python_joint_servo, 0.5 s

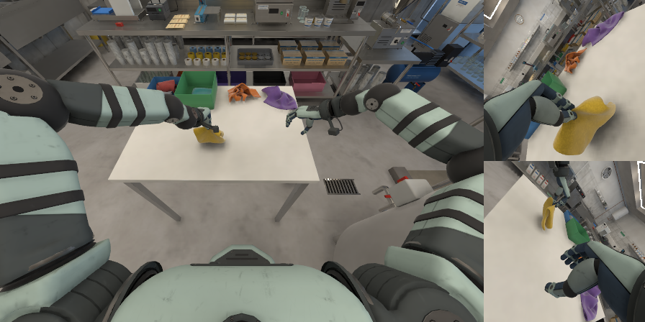R joints 105 53 76 85 42 -26 -102, 579 -208 964, 9 15 -98, 52 84 18, 50, tips 13 8 104, 18 70 105, 3 71 105, -11 71 102. L joints 126 22 37 98 28 17 -24, 623 137 938, 20 -3 -98, -97 12 -20, 1, tips 12 -28 106, 18 -40 105, 4 -42 105, -10 -39 102. Torso joints 691. Base. Head 0 56. Camera 126 -1 1412, 56 0 -83, 0 -100 0
right.servo_j([1.839, 0.923, 1.325, 1.482, 0.740, -0.457, -1.783])
right.gripper.move(0.050)
right.move_thumb(0.013, 0.008, 0.104)
right.move_index(0.018, 0.070, 0.105)
right.move_middle(0.003, 0.071, 0.105)
right.move_ring(-0.011, 0.071, 0.102)
left.servo_j([2.198, 0.383, 0.651, 1.718, 0.497, 0.301, -0.415])
left.gripper.move(0.001)
left.move_thumb(0.012, -0.028, 0.106)
left.move_index(0.018, -0.040, 0.105)
left.move_middle(0.004, -0.042, 0.105)
left.move_ring(-0.010, -0.039, 0.102)
torso.move(0.691)
base.move(0.000, 0.000, 0.000)
head.move(0.000, 0.978)

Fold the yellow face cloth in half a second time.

right.servo_j([1.837, 0.923, 1.325, 1.482, 0.738, -0.456, -1.784])
right.move_thumb(0.013, 0.007, 0.104)
right.move_index(0.017, 0.071, 0.105)
right.move_middle(0.004, 0.071, 0.105)
right.move_ring(-0.010, 0.071, 0.102)
left.servo_j([2.157, 0.402, 0.649, 1.833, 0.503, 0.513, -0.367])
left.gripper.move(0.000)
left.move_thumb(0.015, -0.053, 0.096)
left.move_index(0.016, -0.029, 0.099)
left.move_middle(0.004, -0.037, 0.102)
left.move_ring(-0.011, -0.039, 0.102)
torso.move(0.692)
